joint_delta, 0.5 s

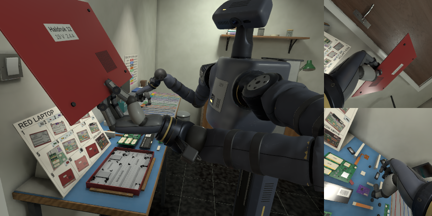R joints -12 51 31 129 44 -92 30, 406 -451 176, 0 0 -100, 94 -34 0, 25, tips 16 18 108, 17 73 107, 6 44 73, -10 40 65, -21 39 59. L joints 47 90 -67 139 -55 -55 -60, 481 321 442, 49 -14 86, -87 3 50, 0, tips 15 -42 123, 20 -54 125, 5 -51 125, -11 -48 118, -28 -53 108. Torso joints 708. Base. Camera 416 723 522, -11 -95 -29, -99 10 4

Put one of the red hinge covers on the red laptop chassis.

R437448612382446555443503t500498499i499503501m500500501r500500501l500500501 L501498501500503500498500t497461475i499524488m500512493r500503498 B500500500
